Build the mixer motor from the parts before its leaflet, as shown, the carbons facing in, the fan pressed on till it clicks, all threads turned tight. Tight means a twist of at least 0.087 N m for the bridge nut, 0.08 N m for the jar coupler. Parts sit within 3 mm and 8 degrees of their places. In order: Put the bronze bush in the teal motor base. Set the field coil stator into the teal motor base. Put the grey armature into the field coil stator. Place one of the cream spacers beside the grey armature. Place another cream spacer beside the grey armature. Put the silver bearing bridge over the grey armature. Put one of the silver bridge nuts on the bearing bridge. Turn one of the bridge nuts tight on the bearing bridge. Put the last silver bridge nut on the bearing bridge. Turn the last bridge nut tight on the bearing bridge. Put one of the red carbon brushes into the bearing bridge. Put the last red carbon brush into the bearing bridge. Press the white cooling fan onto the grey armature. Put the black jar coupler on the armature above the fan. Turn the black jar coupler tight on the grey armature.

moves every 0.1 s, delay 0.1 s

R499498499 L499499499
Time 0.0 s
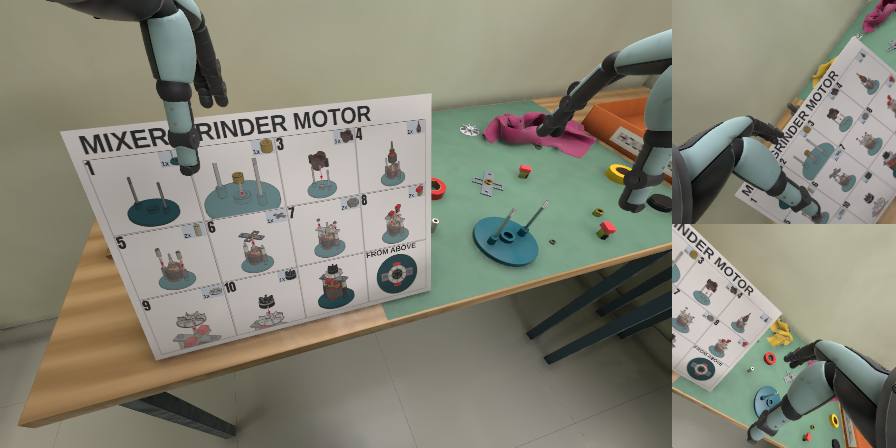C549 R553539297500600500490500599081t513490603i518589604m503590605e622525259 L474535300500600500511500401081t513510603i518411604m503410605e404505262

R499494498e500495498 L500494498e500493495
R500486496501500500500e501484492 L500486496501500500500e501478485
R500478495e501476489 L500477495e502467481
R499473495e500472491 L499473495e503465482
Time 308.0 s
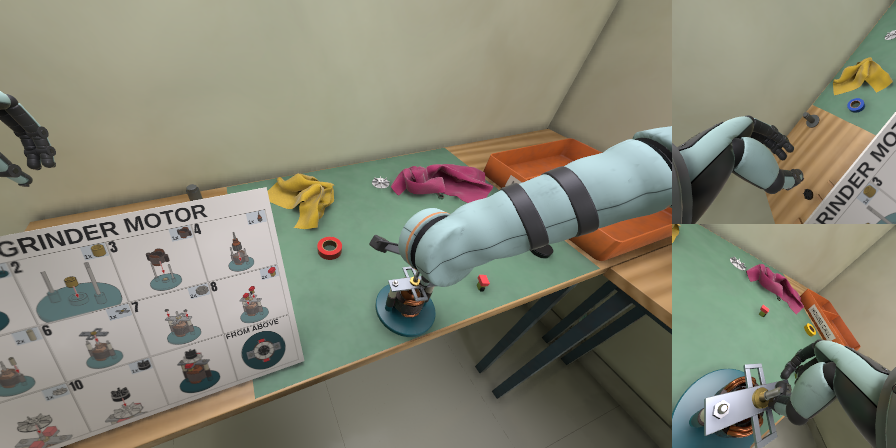C544 R544610323499600499567501574000t515532588i515552592m506538553e588524294 L414550316500600500523500403023t513478604i520443605m505443606e375522234

R502497498501511498500t501501500e439462489
R501497499501506499500
Rt502504499i501493497
Ri501496499
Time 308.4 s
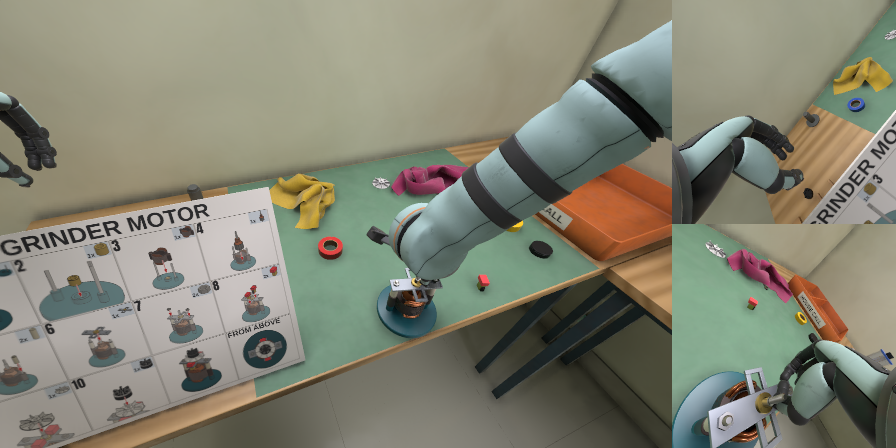C544 R545609323500600500577500564000t514534587i516545589m506538553e567505291 L414550317500600500523500403023t513478604i520443605m505443606e376522235

hold
Rt501502500i500499500
Rt500497501i499505501m500499504
Rt500491503i499510502m500499507e503504503
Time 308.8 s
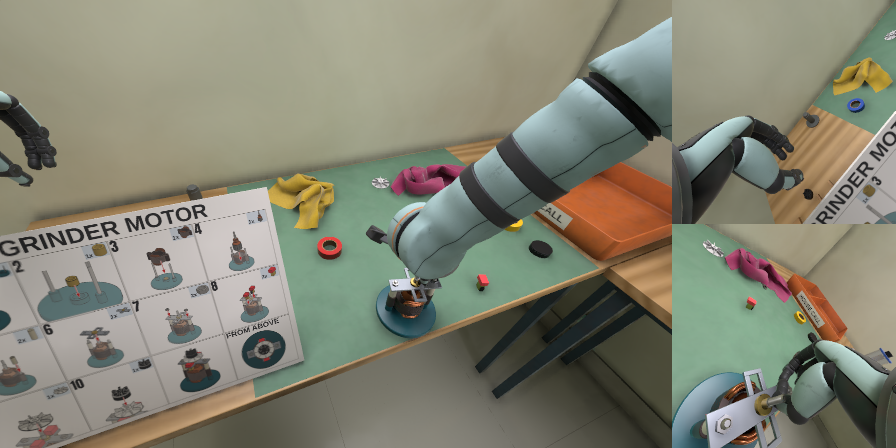C544 R544609324500600500577500563000t515534588i517544589m506538553e565505290 L414550317500600500523500403023t513478604i520443605m505443606e376522235

Rt499489504i498511502m500501506
Rt500489504m500500505
R501500499t500491502m500500504
Rt501492501
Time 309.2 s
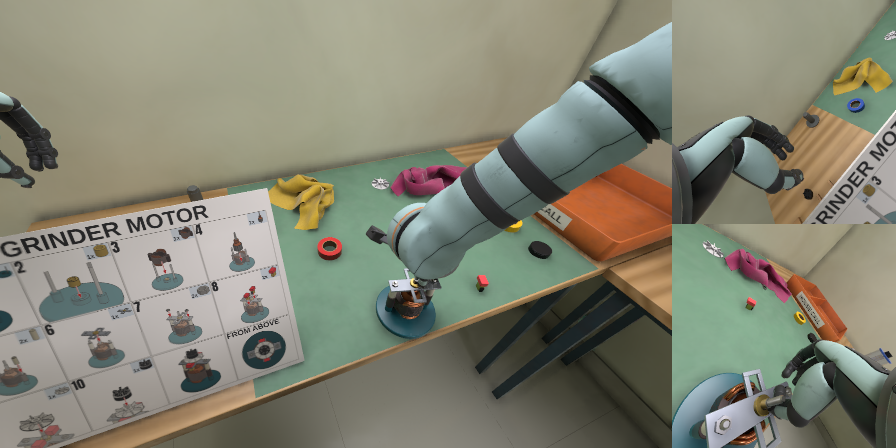C544 R544610324500600500577500563007t514526590i514555591m506537561e566506291 L414551317500600500523500403023t513478604i520443605m505443606e375522235

hold
hold
Rt502496500
R500500499t502496501
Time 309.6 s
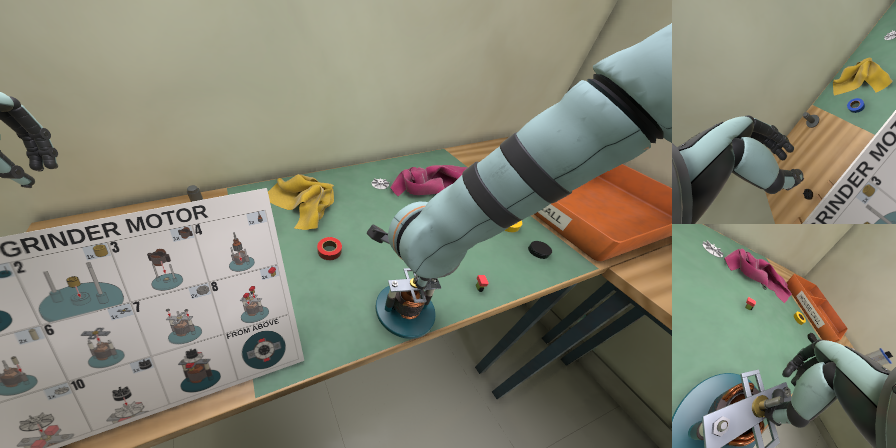C544 R545609324500600500577500563011t514523590i514556592m506537563e567506291 L414550317500600500523500403023t513478604i520443605m505443606e375522235

Re501505503
R499498498500490500500e519510503
R500495498500475500500t502498501e547519501
R502494498500463500500e569532496
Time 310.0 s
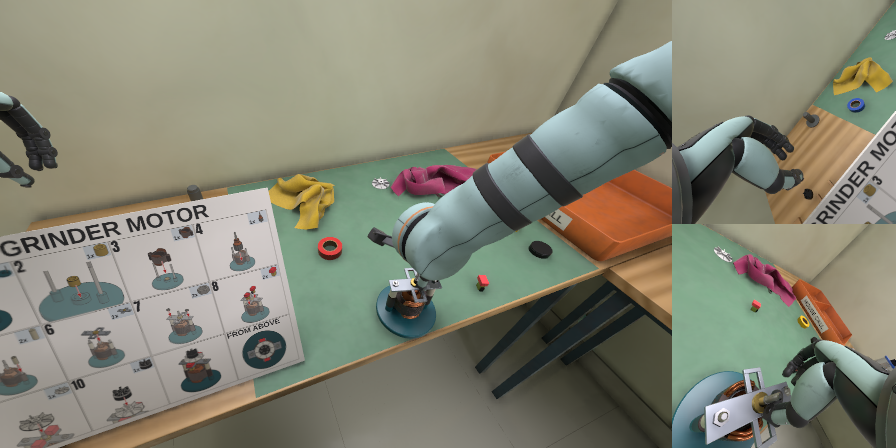C544 R545608324500600499565501576014t515520591i514556592m506537563e578510291 L414551317500600500523500403023t513478604i520443605m505443606e376522235

R503495499501457500500t500503500e572535488
R504495499501453501500t499503500e563528477
R503496498501450501500t499503500e553520470
R501498497501448501500e543517469
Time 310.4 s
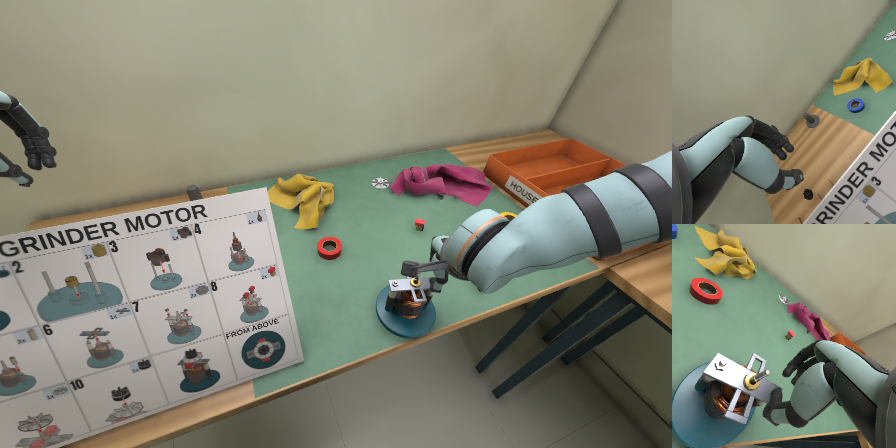C544 R545607323500600499510501600012t515522591i514556592m506537563e599519285 L414550317500600500523500403023t513478604i520443605m505443606e375522235

R500499497500447501500e536517471
R501499498500453501500
R501500499501463501500
R500501499500468501500
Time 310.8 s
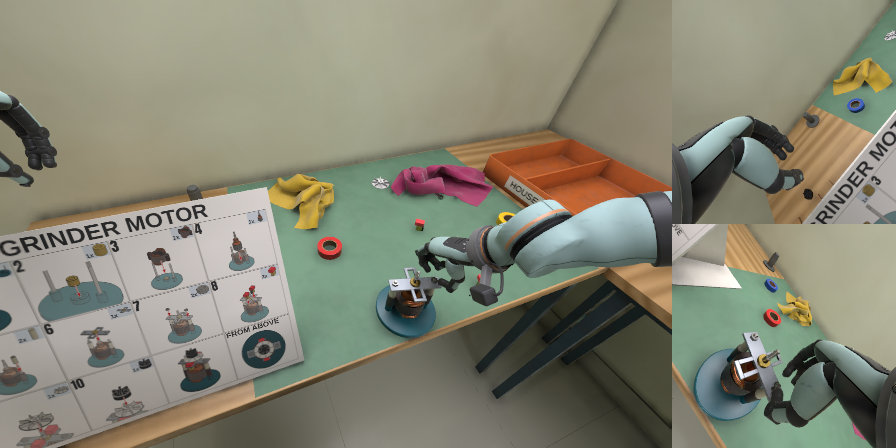C544 R545607322501600500436501577011t515523591i514556592m506537563e614525273 L414550317500600500523500403023t513478604i520443605m505443606e375522235

R500502499500470501500e499500502
R500502500501471501500e505515503
R501503498500473501500
R501502497500483501500
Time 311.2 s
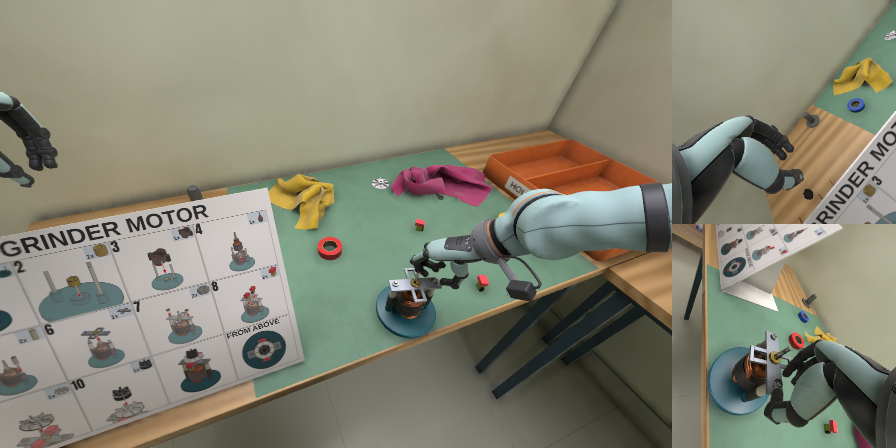C544 R545609322501600500409501542011t515523591i514556592m506537563e616529274 L414550317500600500523500403023t513478604i520443605m505443606e376522235

R500500498
hold
Rt500500499
Rt500502499i501497499m500500499
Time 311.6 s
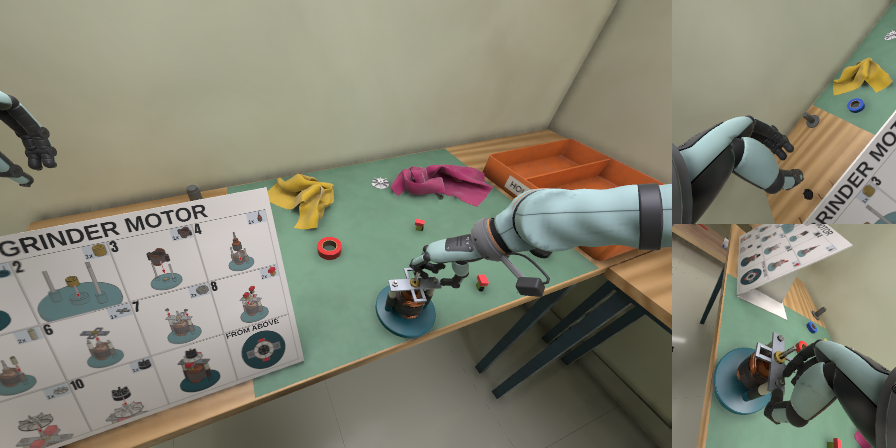C544 R545609322500600500407500537010t515523591i514555591m506537563e616530274 L414550317500600500523500403023t513478604i520443605m505443606e375522235

R500499499500499500500t500505498i501495498m500500497
R500499499500505500500t500500501i500500501m499500500
R500497499500515500500t500499501i499502501e498494499
R500496498500522499500e501497497
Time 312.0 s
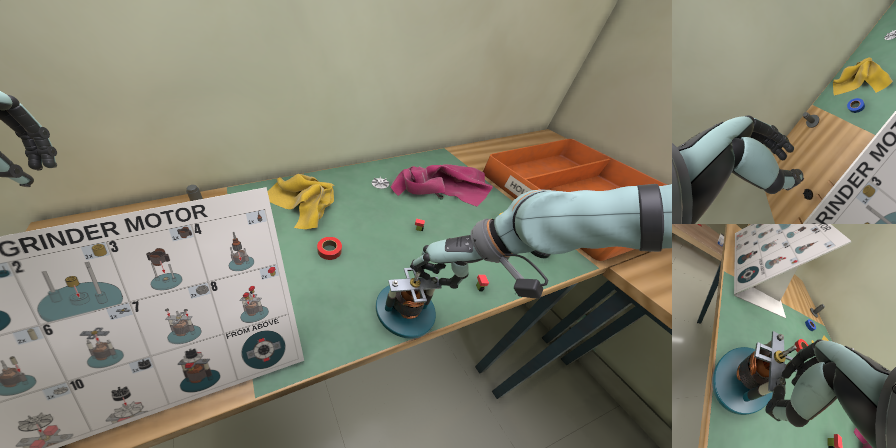C544 R545609322500600500412500547008t515525590i515554591m505537562e616529273 L414550317500600500523500403023t513478604i520443605m505443606e375522235

R500497498500526499500e502502498
R500498499500529500500
R501498499500530501500
R501498500501528501500
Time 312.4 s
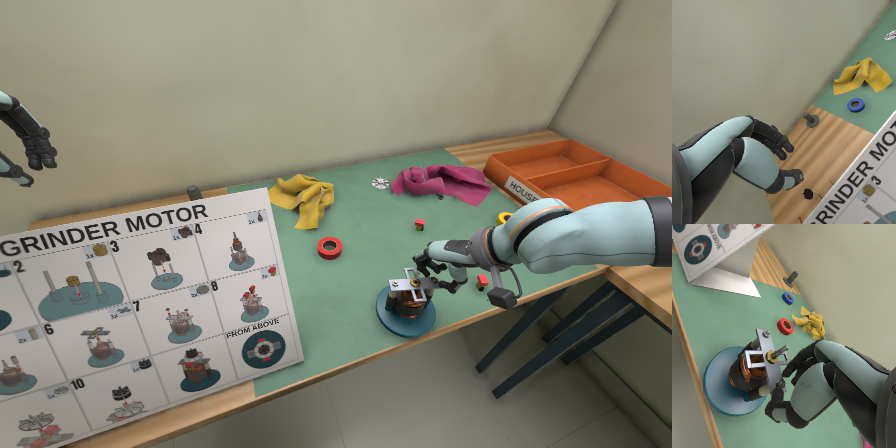C544 R545609322500600499438501579009t515524591i514555591m505537562e617530273 L414550317500600500523500403023t513478604i520443605m505443606e375522235

R500499500501525500500
R499499499501518500500
R500499499501509500500
hold
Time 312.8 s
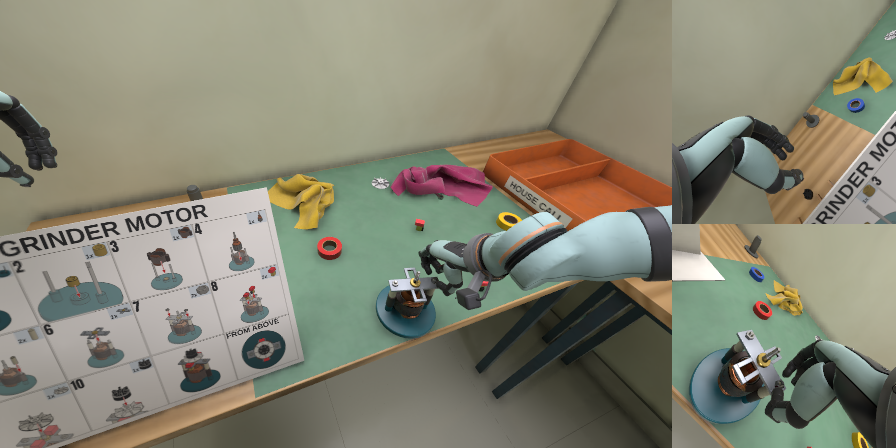C544 R545609322500600501461500592009t515524591i514555592m505537562e616531275 L414550317500600500523500403023t513478604i520443605m505443606e376522235

hold
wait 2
Rt500505500i501495500
R500499499
Ri501495500
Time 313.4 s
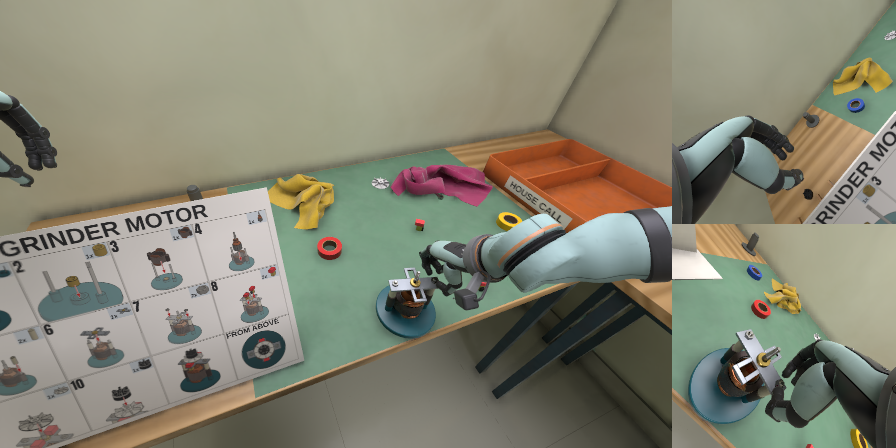C544 R545609322500600501462500592005t515527591i515552592m505537562e616531275 L414550317500600500523500403023t513478604i520443605m505443606e375522235

R500499499t500498500i500495500
Ri500495500
Ri500495500
R500499499i501495500
